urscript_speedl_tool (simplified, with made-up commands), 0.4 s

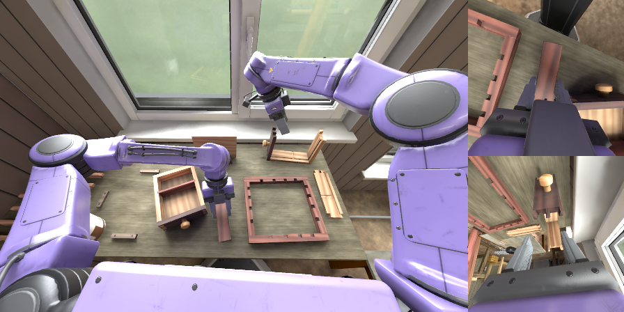R 180 379 432, 51 85 -11, 12 5 99, 58. L -42 540 172, 7 90 -43, -98 -1 -19, 39. Base. Head 3 53. Camera 582, 0 79 61, 100 0 0

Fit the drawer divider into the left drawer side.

right: speedl(in_tool([-0.013, -0.074, 0.030, 0.28, 0.64, -0.04]), a=5)
right: rq_move(99)
left: speedl(in_tool([0.000, -0.072, -0.052, 0.17, 0.26, -0.59]), a=5)
left: rq_move(177)
set_base([0.000, 0.000, 0.000])
set_head([0.00, 0.00])
